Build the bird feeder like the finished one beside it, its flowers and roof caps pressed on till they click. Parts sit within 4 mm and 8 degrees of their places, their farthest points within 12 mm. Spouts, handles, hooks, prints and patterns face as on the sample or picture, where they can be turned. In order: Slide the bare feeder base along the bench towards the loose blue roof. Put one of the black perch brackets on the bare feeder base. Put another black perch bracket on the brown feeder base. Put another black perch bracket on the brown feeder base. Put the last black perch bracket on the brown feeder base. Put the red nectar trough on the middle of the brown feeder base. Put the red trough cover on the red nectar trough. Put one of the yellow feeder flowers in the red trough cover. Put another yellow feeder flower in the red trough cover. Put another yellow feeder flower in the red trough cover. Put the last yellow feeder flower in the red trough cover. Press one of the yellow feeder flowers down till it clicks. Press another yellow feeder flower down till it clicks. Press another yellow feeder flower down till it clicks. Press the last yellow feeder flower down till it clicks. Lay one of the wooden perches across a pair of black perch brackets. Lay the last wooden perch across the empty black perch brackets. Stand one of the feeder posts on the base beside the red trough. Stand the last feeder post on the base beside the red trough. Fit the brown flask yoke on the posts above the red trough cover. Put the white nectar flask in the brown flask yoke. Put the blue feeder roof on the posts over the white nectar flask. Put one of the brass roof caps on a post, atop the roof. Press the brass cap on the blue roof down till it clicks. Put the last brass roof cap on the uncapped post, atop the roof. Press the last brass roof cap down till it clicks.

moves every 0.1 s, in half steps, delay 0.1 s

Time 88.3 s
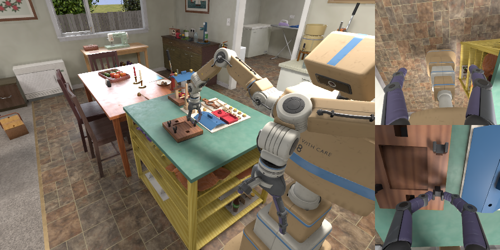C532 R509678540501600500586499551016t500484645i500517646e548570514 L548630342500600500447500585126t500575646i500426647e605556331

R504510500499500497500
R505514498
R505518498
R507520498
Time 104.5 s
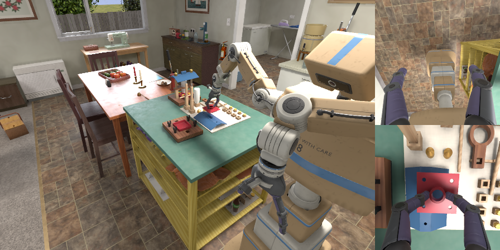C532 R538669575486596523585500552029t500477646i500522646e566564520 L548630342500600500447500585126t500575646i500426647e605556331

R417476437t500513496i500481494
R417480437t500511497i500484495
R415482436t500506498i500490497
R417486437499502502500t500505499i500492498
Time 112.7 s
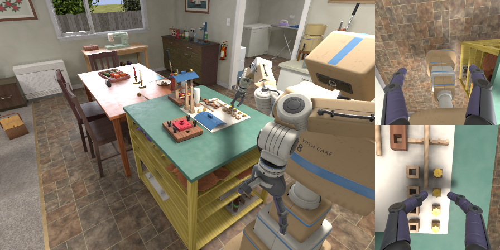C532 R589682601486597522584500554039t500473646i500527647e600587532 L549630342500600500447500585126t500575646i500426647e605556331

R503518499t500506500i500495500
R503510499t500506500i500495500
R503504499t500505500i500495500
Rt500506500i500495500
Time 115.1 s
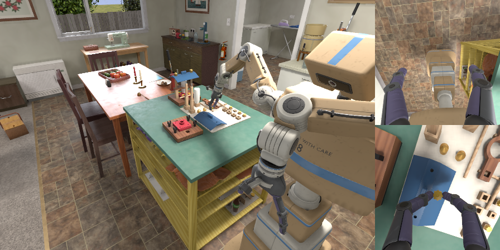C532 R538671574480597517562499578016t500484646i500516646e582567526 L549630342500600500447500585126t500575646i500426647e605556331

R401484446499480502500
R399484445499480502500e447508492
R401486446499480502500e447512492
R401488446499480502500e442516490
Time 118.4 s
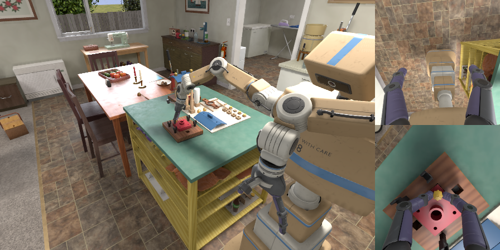C532 R478678543475597506524500597016t500484646i500516646e543583516 L548629342500600500447500585126t500575646i500426647e605556331

R504496500
hold
R504496500
hold
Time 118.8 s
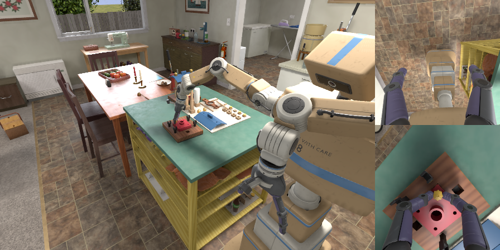C532 R478678543475597506524500597016t500484646i500517646e543583516 L548630342500600500447500585126t500575646i500426647e605556331

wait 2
Rt500507497i500491497
R504498500t500502499i500497499
Rt500499500i500501500
R505496498t500497500i500503500
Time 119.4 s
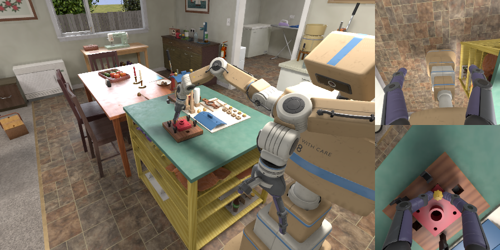C532 R478678543475597506524500597017t500484646i500517646e543583516 L549629342500600500447500585126t500575646i500426647e605556331

Rt500495500i500505500
R504492500t500488500i500511500
R504484500t500487500i500512500
R506472500t500492500i500506500
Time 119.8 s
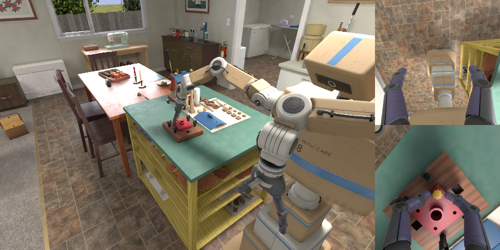C532 R478677543475597506524500597034t500475646i500525646e543583516 L548630342500600500447500585126t500575646i500426647e605556331

R517458505499506502500t500499500i500501500
R533448515499514502500i500498500
R558458534500524504500t500502500
R582476549502534505500
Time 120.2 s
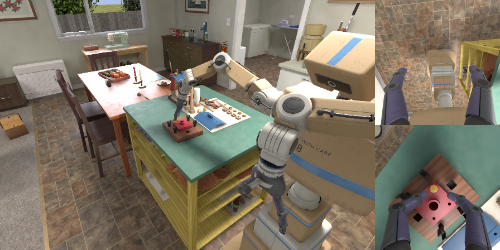C532 R482669545474596508531500595041t500471646i500528646e546577517 L548629342500600500447500585126t500575646i500426647e605556331

R592490556502538505500
R592496556502536505500
R592498556505536504500
R592500556505538504500
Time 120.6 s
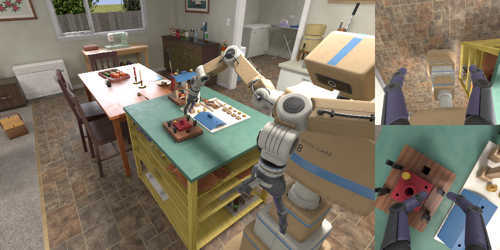C532 R500668557473595517555501584039t500472646i500527646e560570521 L549629342500600500447500585126t500575646i500426647e605556331

R594502556505538504500
R592502556503538503500
R592504556505538504500
R592506556506538502500e541506512
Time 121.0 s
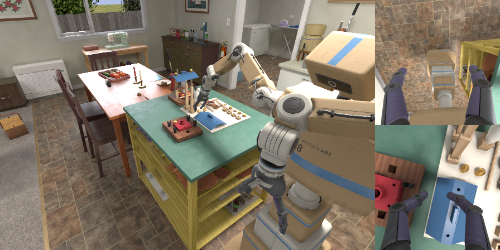C532 R519669569476593526576501565039t500472646i500527646e571567524 L549630342500600500447500585126t500575646i500426647e605556331

R591506558506538502500
R589506557506536502500
R591508558507536503500
R592508556506538502500
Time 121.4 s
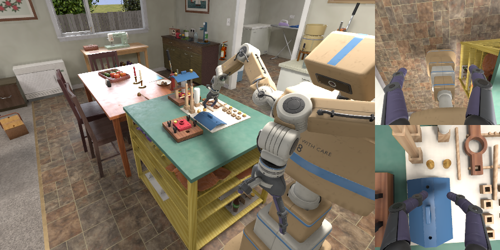C532 R538671582482592536590501543039t500472646i500527646e579568526 L549630342500600500447500585126t500575646i500426647e605556331

R592510556506538500500
R588510556506536500500
R588512556506536500500
R588512554506538500500e518534514
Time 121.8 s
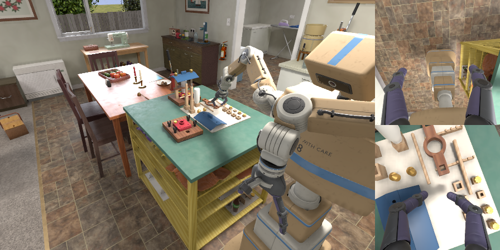C532 R557674594492590543599501516039t500472646i500527646e584572528 L549630342500600500447500585126t500575646i500426647e605556331

R588512554509538499500e516540515
R588514554509536499500
R576516547507532498500
R560516539505526498500
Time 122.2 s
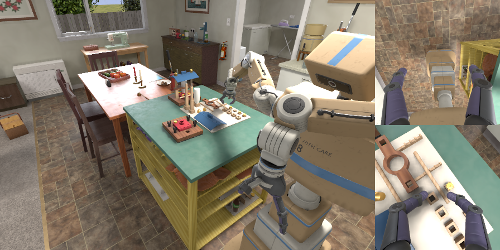C532 R575677606504588548599501490039t500472646i500527646e588579531 L549630342500600500447500585126t500575646i500426647e605556331

R540514524503518499500
R521512513503510499500
R511508504
R506504500
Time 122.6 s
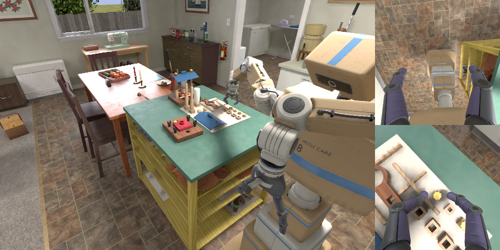C532 R582681611511587549598500478039t500472646i500527646e588586532 L549630342500600500447500585126t500575646i500426647e605556331

R503500499
hold
hold
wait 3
R501498498
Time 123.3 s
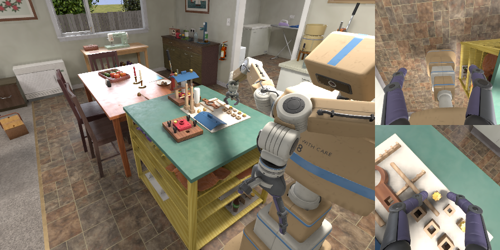C532 R583682611511587549598500479039t500472646i500527646e588587533 L549630342500600500447500585126t500575646i500426647e605556331

hold
R501498498
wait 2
R501510496t500504500i500495500
R500522494e505524504
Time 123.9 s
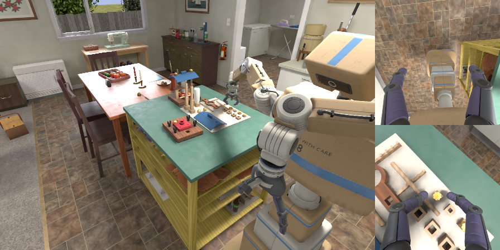C532 R582682611511587549598500479039t500472646i500527646e588587533 L549630342500600500447500585126t500575646i500426647e605556331

R501524496t500504500e505528504
R503518497t500504500i500495500e505526504
R503510497500502500500t500504500e504518501
R503504499t500504500i500496500e502514501
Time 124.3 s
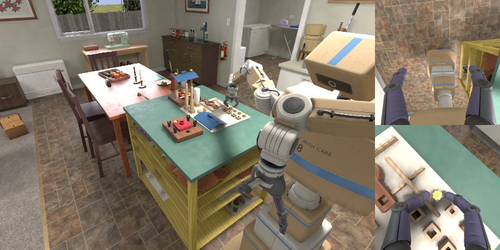C532 R582687611511587549598500479029t500477646i500522646e589592533 L549630342500600500447500585126t500575646i500426647e605556331

Rt500504500i500496500
Rt500504500i500496500
Rt500504500i500495500
Rt500505500i500495500
